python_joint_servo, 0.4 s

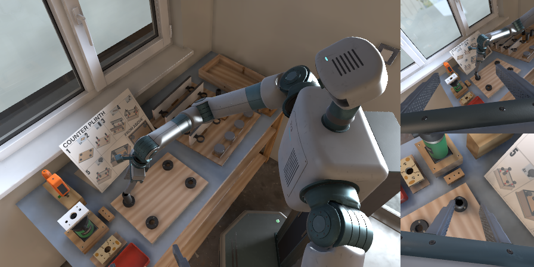R joints 48 20 -55 94 -147 86 41, 708 -75 143, 42 10 -90, 23 -97 0, 56. L joints 26 58 17 122 -69 81 -31, 506 323 545, 44 -80 -41, -90 -38 -21, 128. Torso joints 835. Base. Camera 383 482 1205, 2 -62 -78, -100 -4 0
right.servo_j([0.834, 0.352, -0.967, 1.637, -2.562, 1.500, 0.707])
right.gripper.move(0.056)
left.servo_j([0.462, 1.014, 0.288, 2.126, -1.204, 1.415, -0.539])
left.gripper.move(0.128)
torso.move(0.835)
base.move(0.000, 0.000, 0.000)

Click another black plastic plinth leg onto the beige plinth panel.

right.servo_j([0.667, 0.586, -0.872, 2.001, -2.608, 1.681, 1.001])
left.servo_j([0.462, 1.014, 0.289, 2.124, -1.204, 1.416, -0.541])
